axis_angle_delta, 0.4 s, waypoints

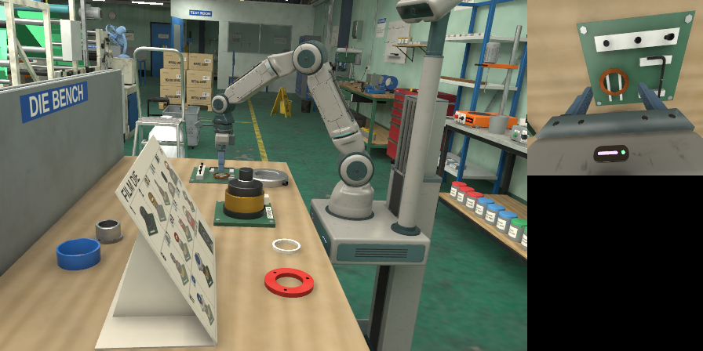R 499 -192 56, 0 0 -100, -2 -100 0, 84. Base. Camera 499 1352 471, -10 -96 -28, -99 8 6

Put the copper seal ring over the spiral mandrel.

position: 0.1 0.2 -3.1; rotation: 0.82 0.56 -0.04 0.5
